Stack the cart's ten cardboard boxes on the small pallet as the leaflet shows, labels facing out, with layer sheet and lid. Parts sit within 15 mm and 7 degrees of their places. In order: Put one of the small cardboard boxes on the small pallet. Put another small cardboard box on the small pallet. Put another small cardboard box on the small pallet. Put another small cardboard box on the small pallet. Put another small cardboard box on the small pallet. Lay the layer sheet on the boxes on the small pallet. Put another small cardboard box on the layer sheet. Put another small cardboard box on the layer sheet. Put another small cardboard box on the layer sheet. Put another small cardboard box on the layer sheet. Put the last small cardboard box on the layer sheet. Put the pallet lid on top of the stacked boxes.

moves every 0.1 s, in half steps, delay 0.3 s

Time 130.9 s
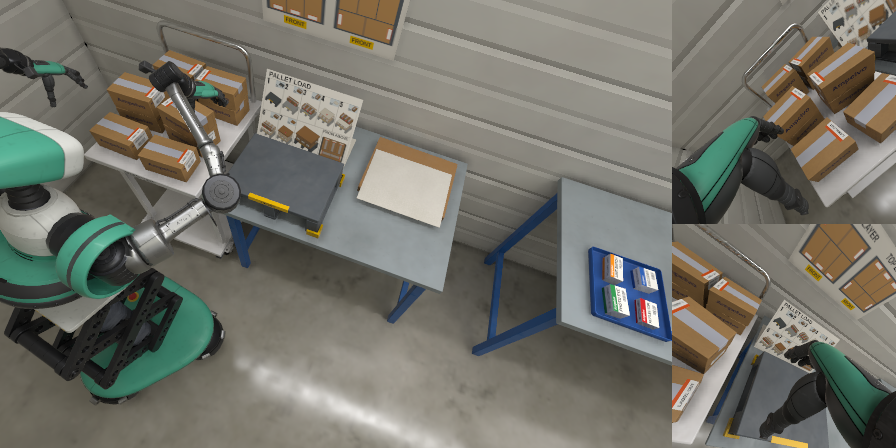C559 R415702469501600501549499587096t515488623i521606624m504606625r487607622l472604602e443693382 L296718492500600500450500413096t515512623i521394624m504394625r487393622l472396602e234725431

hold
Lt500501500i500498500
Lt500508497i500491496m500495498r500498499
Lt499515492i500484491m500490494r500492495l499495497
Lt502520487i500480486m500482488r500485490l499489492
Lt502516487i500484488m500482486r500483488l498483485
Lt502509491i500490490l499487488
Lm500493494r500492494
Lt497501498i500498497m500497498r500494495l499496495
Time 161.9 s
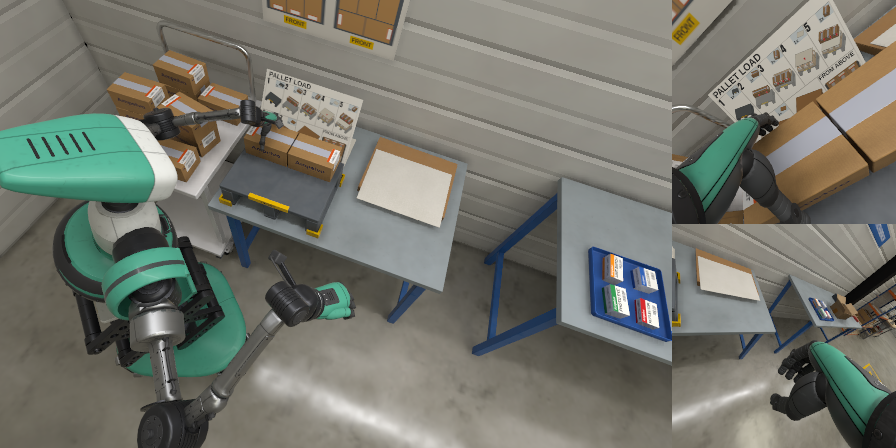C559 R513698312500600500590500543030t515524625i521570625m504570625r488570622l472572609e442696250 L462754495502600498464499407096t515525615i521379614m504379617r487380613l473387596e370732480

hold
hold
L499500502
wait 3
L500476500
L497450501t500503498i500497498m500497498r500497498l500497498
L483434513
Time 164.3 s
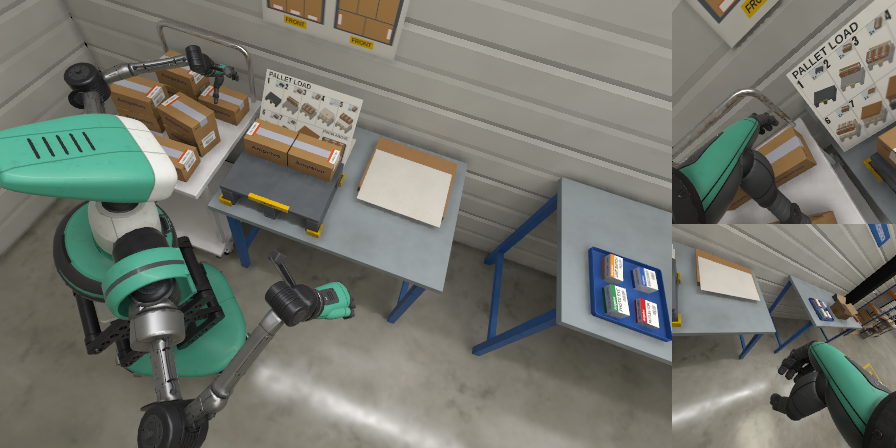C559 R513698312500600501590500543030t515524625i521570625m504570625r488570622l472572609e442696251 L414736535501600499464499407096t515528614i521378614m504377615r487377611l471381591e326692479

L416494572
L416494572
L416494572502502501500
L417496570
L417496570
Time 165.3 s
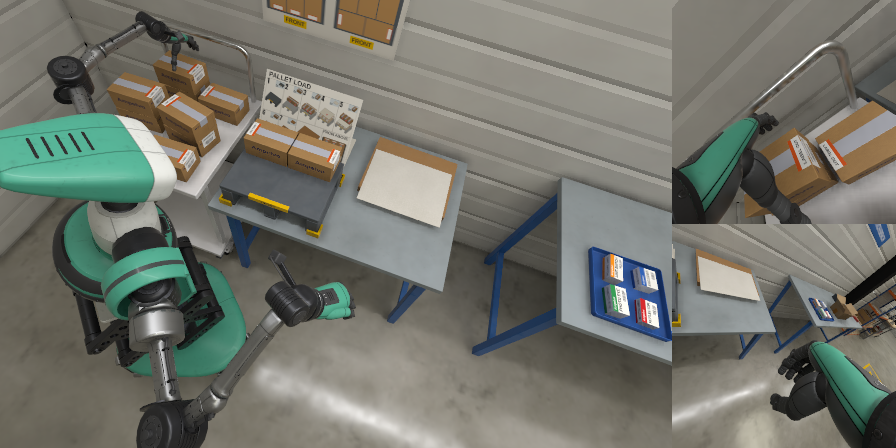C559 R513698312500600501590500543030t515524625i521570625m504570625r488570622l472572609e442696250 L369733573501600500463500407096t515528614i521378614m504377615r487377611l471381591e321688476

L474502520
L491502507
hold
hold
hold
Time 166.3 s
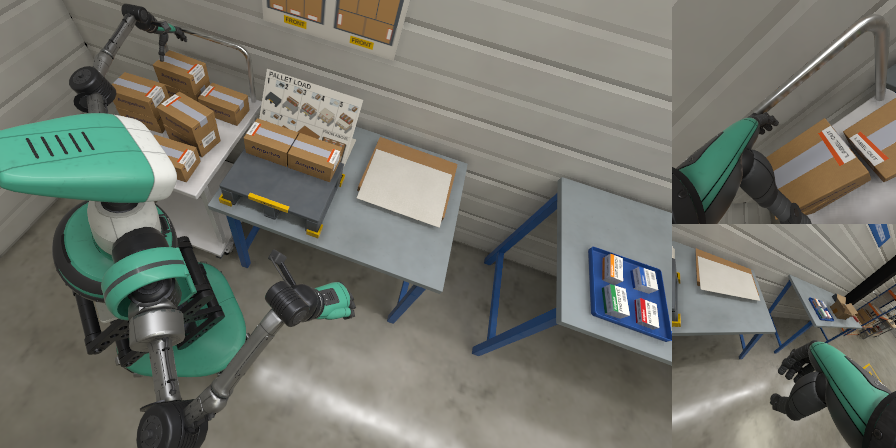C559 R513698312500600500590500543030t515524624i521570625m504570625r488570622l472572609e442696250 L357733583500600500463500407096t515528614i521378614m504377615r487377611l471381591e329699481

L501562503t500495504i500505504m500505504r500506504l500504504
L500552500
L500532500500500500500i500506504m500505504r500506504l500505504
Lt500499500i500507504m500506503r500505503l500505504
L500502500i500506504m500506504r500505503l500505504
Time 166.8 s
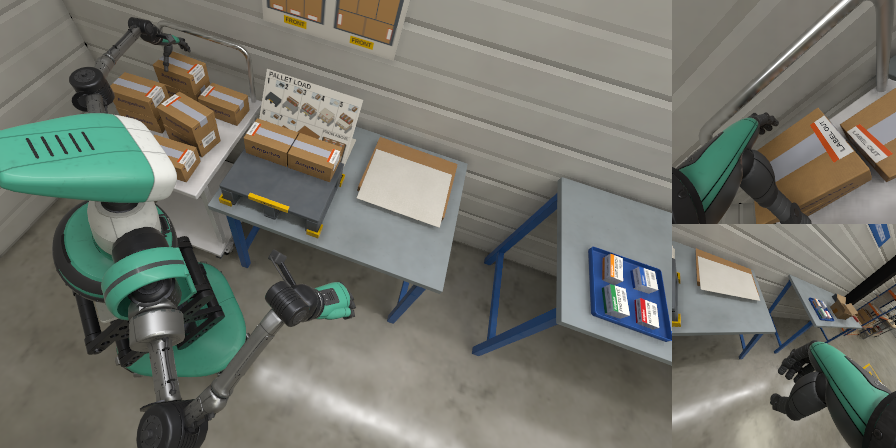C559 R513698312500600500590500543030t515524625i521570625m504570625r488570622l472572609e442696250 L358746584500600500463500407096t515527614i521379615m504379616r487378612l472382592e328699480

Lt500498501i500501500m500505503r500505503l500506504
Lt500496502i500500499m500505503r500504503l500505504
Lt500496502m500501500r500499500l500505503
Lt500496502r500499499l500504503
Lt500497501i500502501m500503501r500503501l500501500
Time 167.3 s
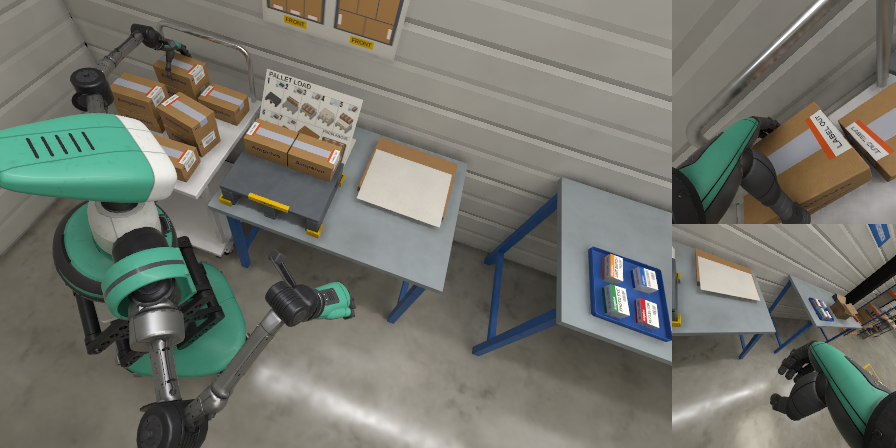C559 R513698312500600500590500543030t515524625i521570625m504570625r488570622l472572609e442696250 L358750584500600500463500407096t515523617i521385620m504387622r487387618l472391599e328700480

Lt500488504i499507503m500508502r500503501
Lt501477505i499512504m500511502r500504501
Lt501475505i499513504m500512502r500505502
Lt500475505i500513505m500513503l500498499
L500488500
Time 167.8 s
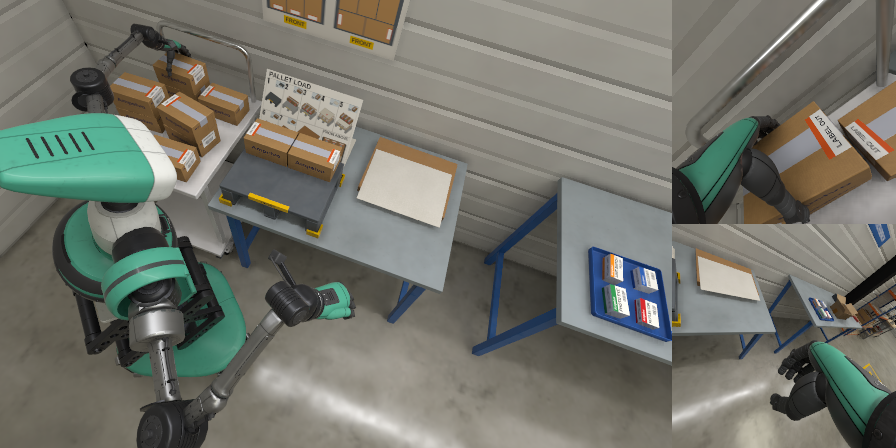C559 R513698312500600500590500543030t515524625i521570625m504570625r488570622l472572609e442696250 L358751584500600500462500407096t515518619i521386619m504388623r487387619l472397603e328700480

L500468500r501506502
L500452500
L498446499500500500500
L499456497
Lt497477503i500514504m501513502
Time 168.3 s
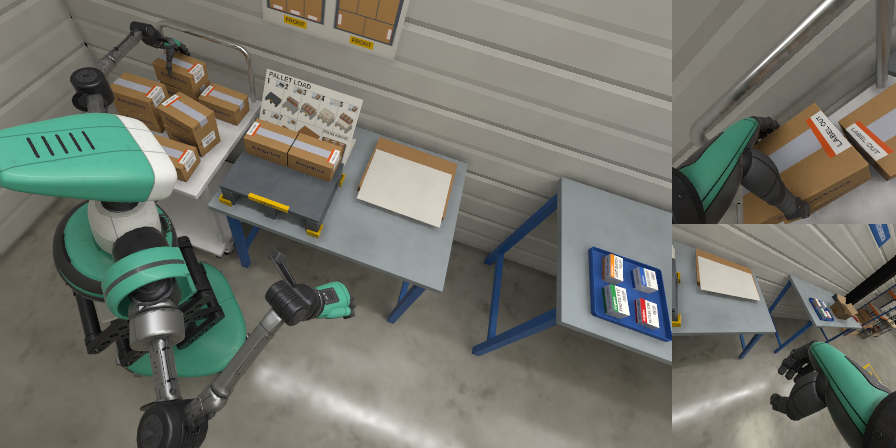C559 R513698312500600500590500543030t515524625i521570625m504570625r488570622l472572609e442696250 L358747584500600500462500407096t516515621i521388620m503389624r487389619l472396602e328700480

hold
hold
Lt496479503m501515502r500507502
hold
hold
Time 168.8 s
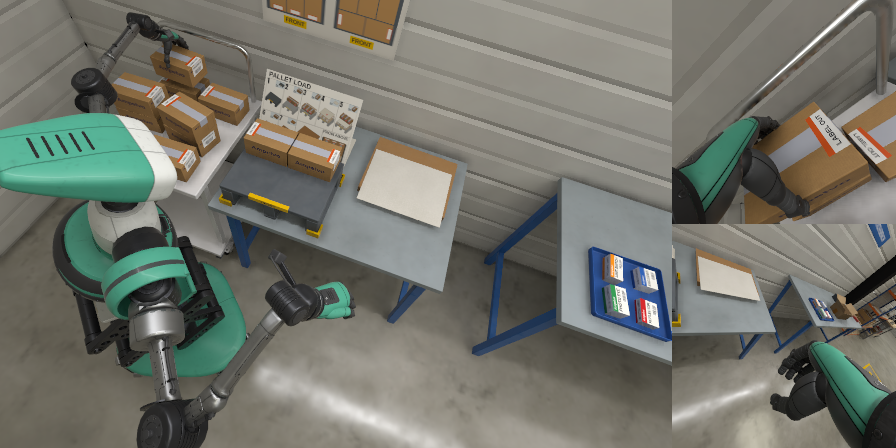C559 R513698312500600500590500543030t515524624i521570625m504570625r488570622l472572609e442696250 L357741584500600500462500407096t517513622i521387620m504388624r487388619l472396602e329700481

L502492497t495480502r501507502
hold
hold
hold
L506474490500502500500
L514450480500504500500
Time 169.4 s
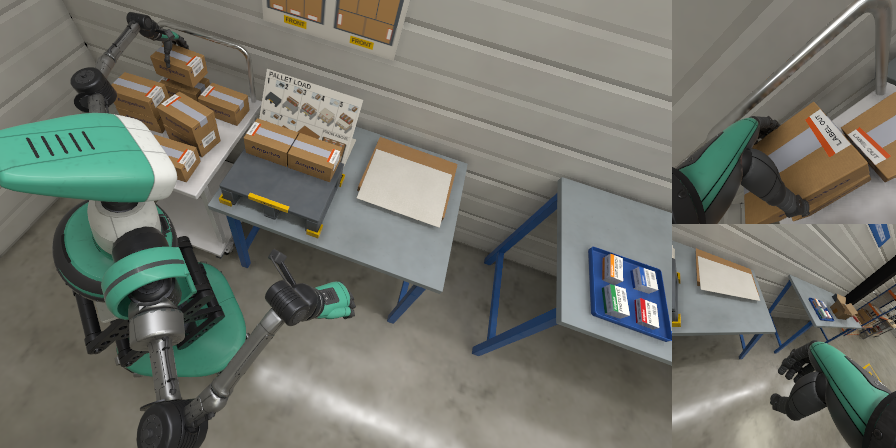C559 R513698312500600500590500543030t515524624i521570625m504570625r488570622l472572609e442696250 L358741584500600500462500407096t516514622i521387620m504388624r488388619l472396602e329700481

L520424470500506500500t494481502m501516502
L529412462501508498500
L542412448501514498500
L552426435500518500500
L561450424500524500500
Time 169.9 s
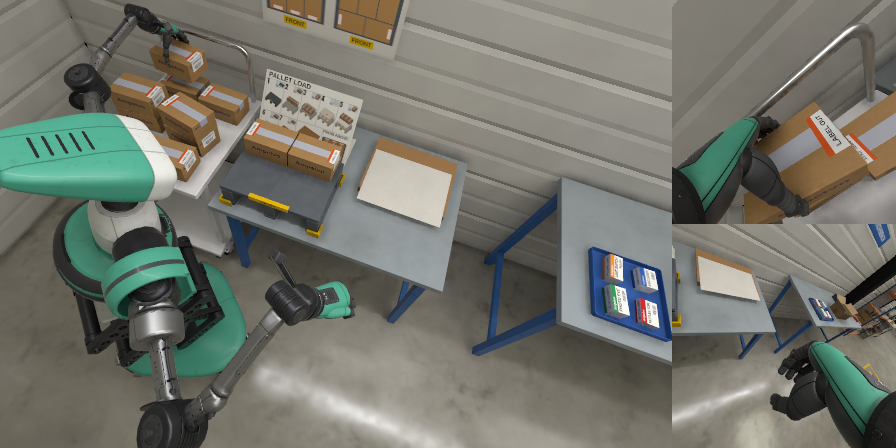C559 R513698312500600500590500543030t515524624i521570625m504570625r488570622l472572609e442696250 L361730580500600500459500409096t515513622i521387620m504388624r488388619l472396602e327696480

L566474416500528500500
L569492413498528499500
L569502413498528499500
L572504412498530499500t496482502r500509503
L572504412499530497500
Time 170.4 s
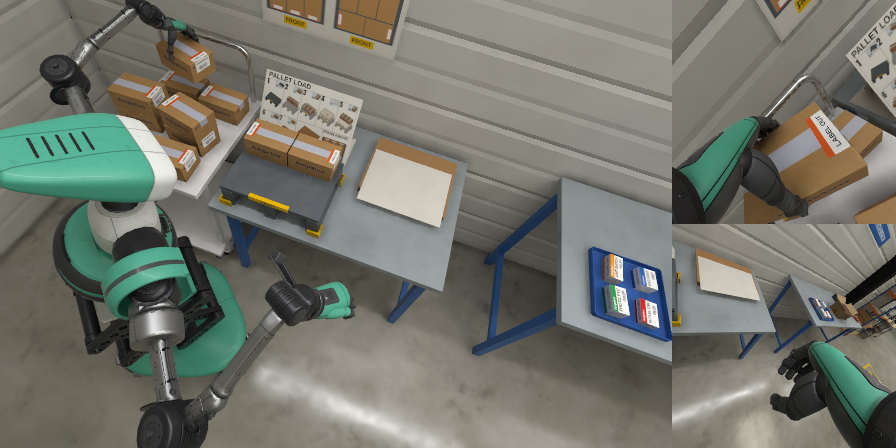C559 R513698312500600500590500543030t515524624i521570625m504570625r488570622l472572609e442696250 L377717561499600501442500419096t514513622i522387620m504388623r488388619l472396602e319685473

L572504412499530497500
L571504414498530499500
L571504414500530500500
L572504412500530500500e506502506
L572504412498528499500
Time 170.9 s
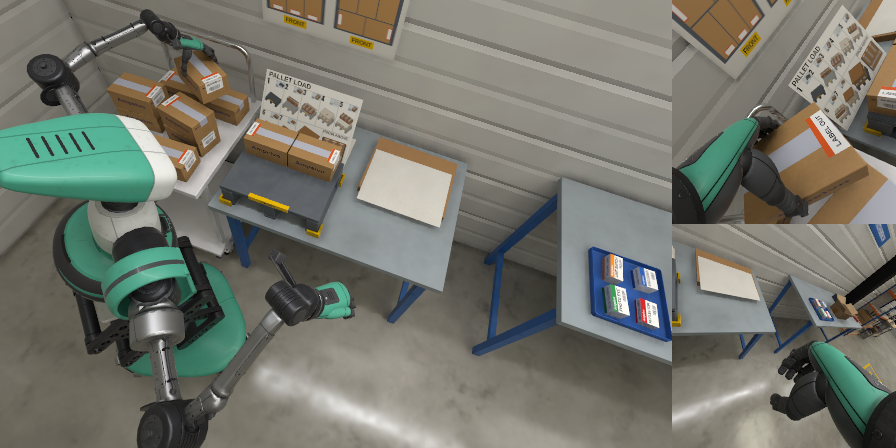C559 R513698312500600500590500543030t515524624i521570625m504570625r488570622l472572609e442696250 L396719538500600500422500437096t515513622i522387620m504388624r487388619l472396602e314682468

L572504412498528499500t497483502m500517502
L571504414498530499500
L571504414500530500500
L571504414501530498500
L571504414499528497500
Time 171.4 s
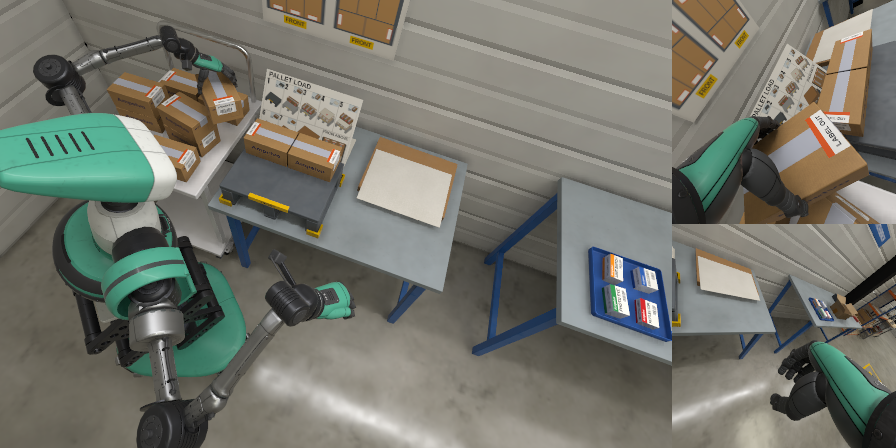C559 R513698312500600500590500543030t515524625i521570625m504570625r488570622l472572609e442696250 L415721515499600500408500460096t515514622i521387620m504388624r487388619l472396602e316684471

L571504414498528499500
L571506414500530500500
L571504414500530500500t495484502i500515505r501510503
L571504414500528500500
L570504411498528499500
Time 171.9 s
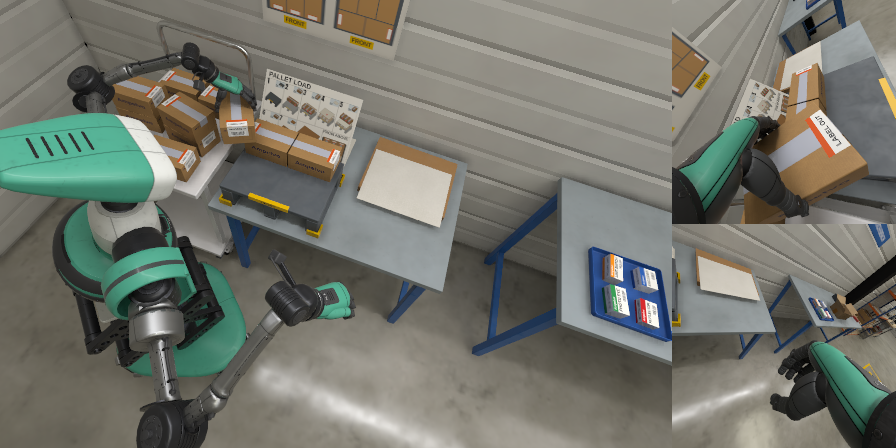C559 R513698312500600500590500543030t515524624i521570625m504570625r488570622l472572609e442696250 L434723493500600500401500486096t515514622i521387620m504388624r487388619l472396602e328698480

L570504411498530499500
L569504413501530498500
L567504417501528498500
L559502428500524500500
L547502439500520500500
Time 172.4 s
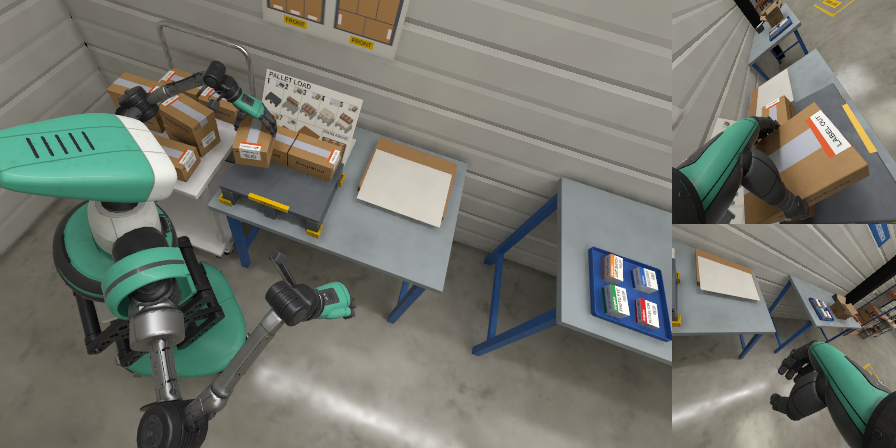C559 R513698312500600500590500543030t515524625i521570625m504570625r488570622l472572609e442696250 L453725470500600500401500513096t515515621i521388620m504389624r487389619l472396602e355718486

L540502447499518497500e550504490
L536500454499516497500
L523498472
hold
hold
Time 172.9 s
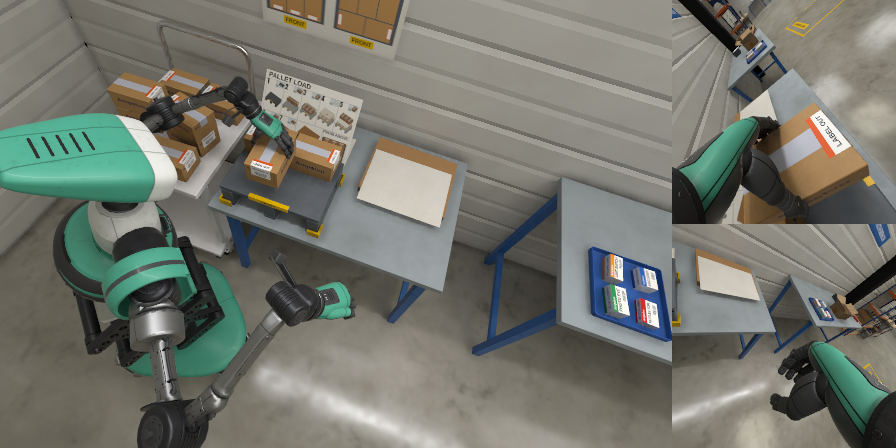C559 R513698312500600500590500543030t515524625i521570625m504570625r488570622l472572609e442696250 L467727453500600500406500533096t515515621i521388620m504389624r487389619l472396602e375722483

hold
hold
hold
L497496501
hold
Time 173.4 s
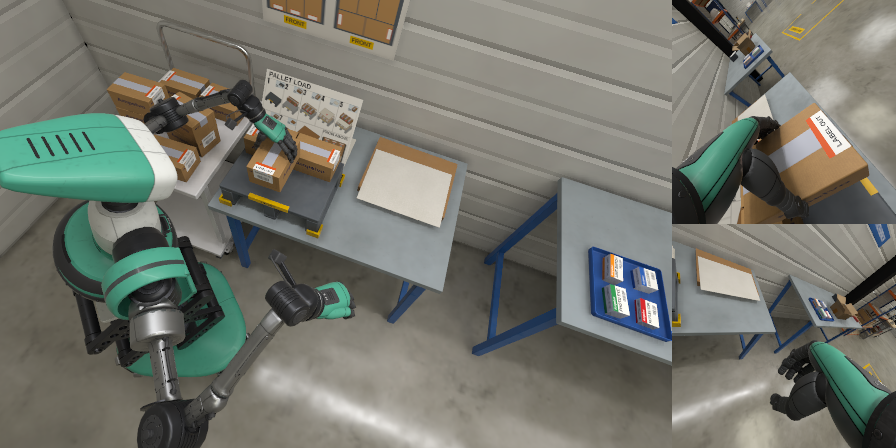C559 R513698312500600500590500543030t515524625i521570625m504570625r488570622l472572609e442696250 L469727451500600500406500535096t515515621i521388620m504389624r487389619l472396602e379722482

Lt496483502m501517503r500509503
hold
hold
L502520501496500502500
L505546503494500503500r500510503
L504570505494500503500
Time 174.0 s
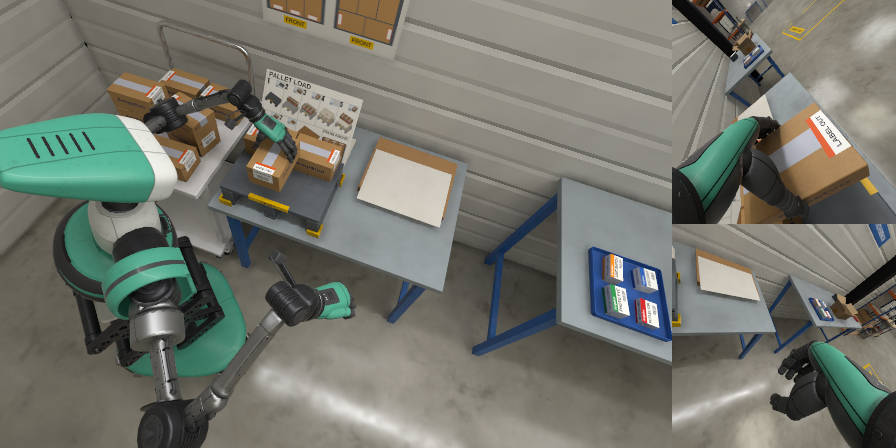C559 R513698312500600500590500543030t515524625i521570625m504570625r488570622l472572609e442696250 L469727451501600500406500535096t515514621i521388620m504389624r487389620l472396602e379722482

L502578504
L499578502
L500568500
L501550503
L502536508t497487502i500511503m501513502r500508502
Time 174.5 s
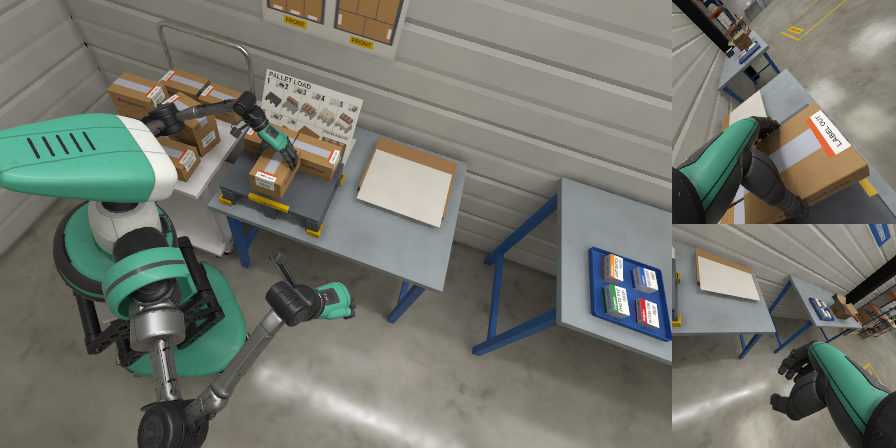C559 R513698312500600500590500543030t515524625i521570625m504570625r488570622l472572609e442696250 L470741451498600496406500535096t515515621i521388620m504389624r487389620l472396602e375728481

L501516505t499496501i500504501m500504501r500503501
Lt500501500i500499500m500499500r500499500
L499504502t499501499i500499499m500499499r500499499l500499499
Lt499501499i500499499m500499499r500499499l500498498
Lt499501499i500499499m500498499r500498499
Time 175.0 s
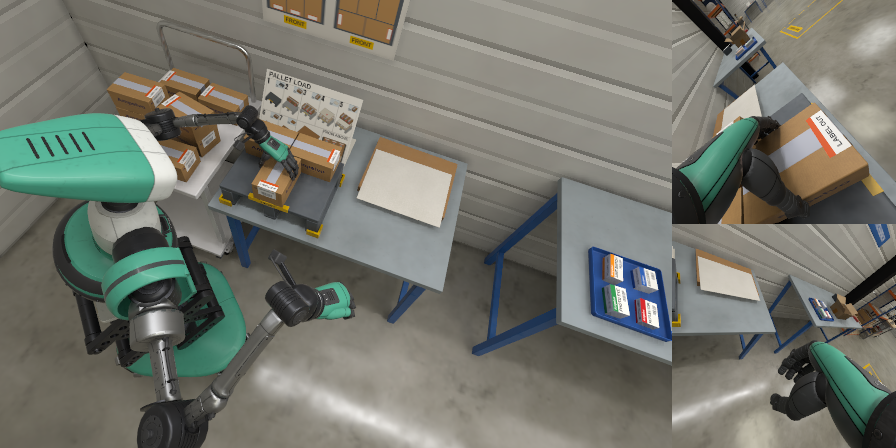C559 R513698312500600500590500543030t515524625i521570625m504570625r488570622l472572609e442696250 L471753452499600496406500535096t516515621i522387620m504388624r487388619l472396602e371732480

Lt499504497i500495496m500494495r500495497l500493496
Lt500508495i499492494m500492493r500493495l499488491
Lt498506496i499494495m500496495r500495496
Lt499503498i500499500m500499499r500498498l499494495
Lt500501500i500503503l499496497
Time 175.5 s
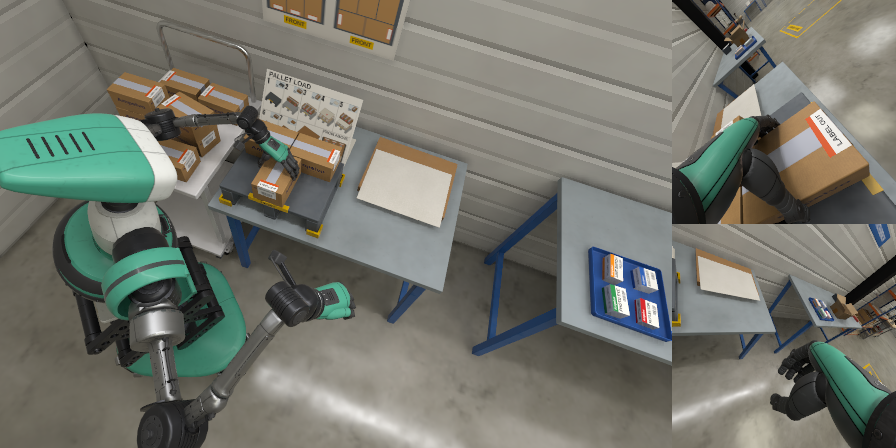C559 R513698312500600500590500543030t515524625i521570625m504570625r488570622l472572609e442696250 L470754453499600496406500535096t515519619i522383617m504384621r487384617l473396602e371732480

Lt501500500i500504503m500501501r500501500
Lm500501500l499496497
hold
hold
L498480499l500499499
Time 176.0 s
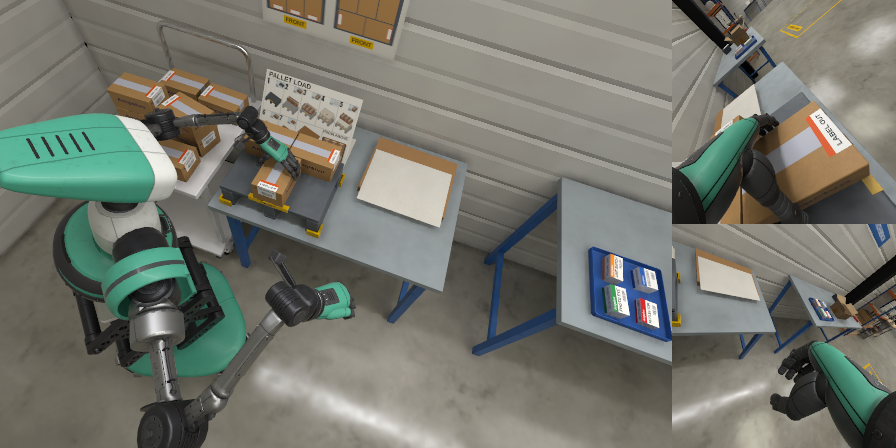C559 R513698312500600500590500543030t515524625i521570625m504570625r488570622l472572609e442696250 L470754453499600496406500535096t515525616i521380615m504380617r487380614l472386595e371732480

L498460499t500503498i500497498m500497498r500497498l499496497
L500438500
L500428500
L500426500l500499499
L499432497
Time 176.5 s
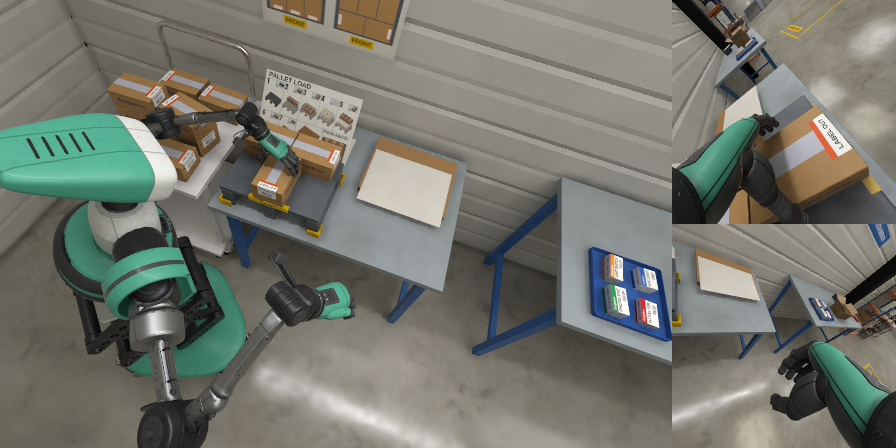C559 R513698312500600500590500543030t515524624i521570625m504570625r488570622l472572609e442696250 L470749452499600496406500535096t515527614i521380615m504379616r487379613l471383592e372731480

L500446500
L500462500
L500480500
Le498492503
hold
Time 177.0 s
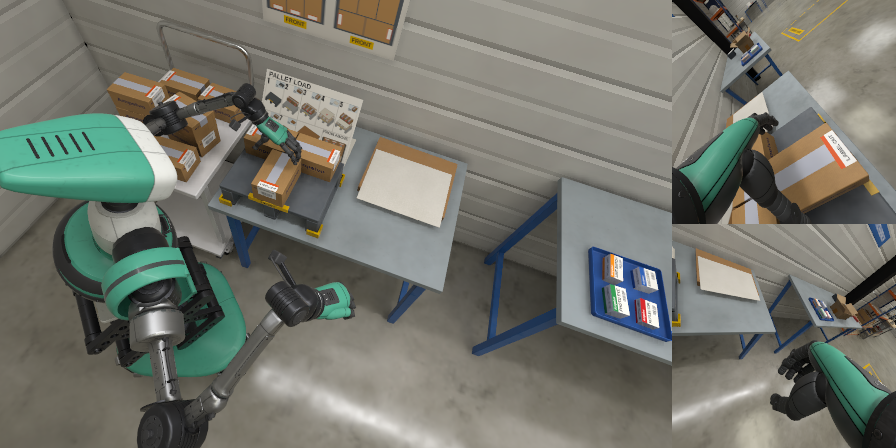C559 R513698312500600500590500543030t515524624i521570625m504570625r488570622l472572609e442696250 L470732453499600496406500535096t515528614i521378614m504378615r487377612l471381590e378725481

hold
B500499501
B500495509
B500486524
B501476541
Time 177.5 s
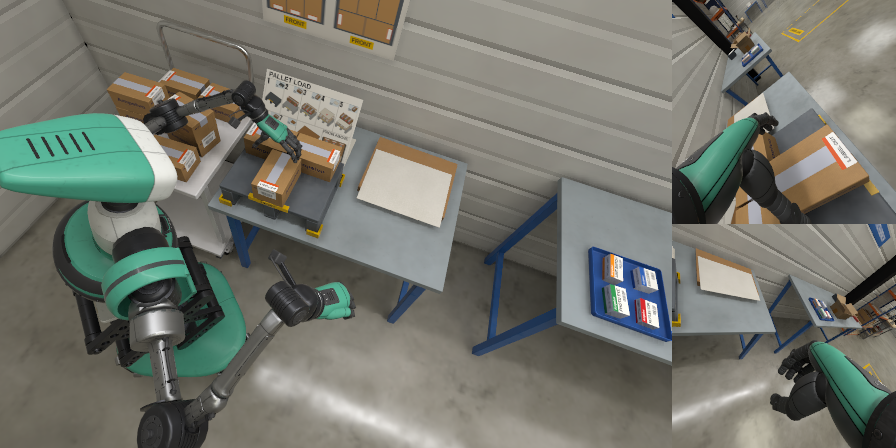C559 R513698312500600500590500543030t515524625i521570625m504570625r488570622l472572609e442696250 L470730453499600496406500535096t515528614i521378614m504378615r487377612l471381590e378723482

B502469555
B502464563
B502463566
B502464564
B502469556
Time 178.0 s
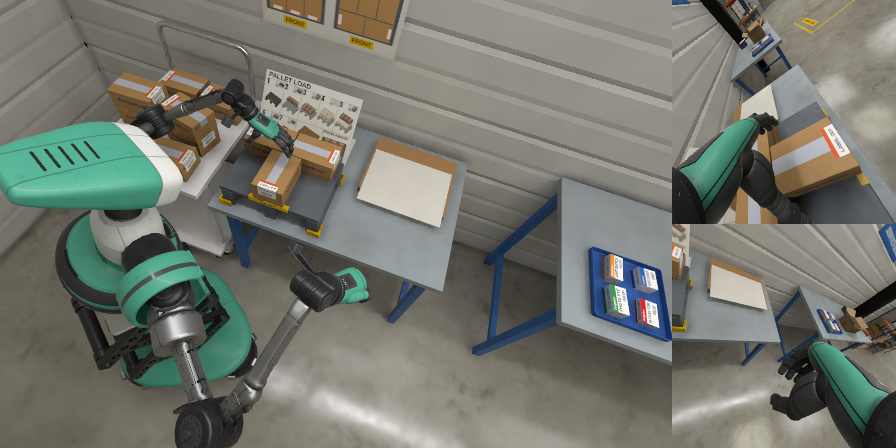C559 R524698322500600501584499555030t515524625i521570625m504570625r488570622l472572609e458696251 L463730456499600496402500522096t515528614i521378614m504378615r487377612l471381590e369723474

B501476543
B500486527
hold
hold
hold
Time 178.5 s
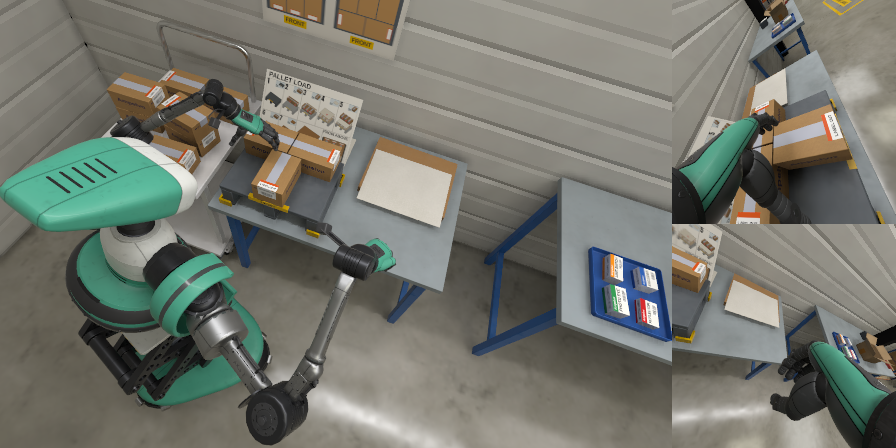C559 R538699340500600501571500570030t515524624i521570625m504570625r488570622l472572609e489696258 L451730459500600496400500502096t515528614i521378614m504378615r487377612l471381590e355723457

hold
hold
L477500516500492500500 B500500500
L448500534500486500500
L433500544500482500500
